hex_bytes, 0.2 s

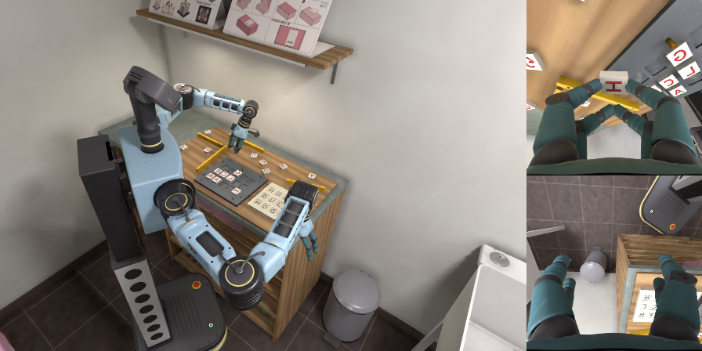R 143 803 630, 0 100 0, -83 0 55, 112, tips 19 -66 131, 19 66 131, -19 66 131, -19 -66 131. L -104 862 1248, -37 93 -4, 5 -3 -100, 27, tips 19 21 130, 19 -22 131, -19 -5 125, -19 5 125. Base. Camera 967, 3 64 77, 100 -5 0

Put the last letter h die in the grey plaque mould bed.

8027FB802800800800000800800800800800800800800800800800800946A0B7DE8D97A3A6DE41800800800800800800800800800800800800800800800
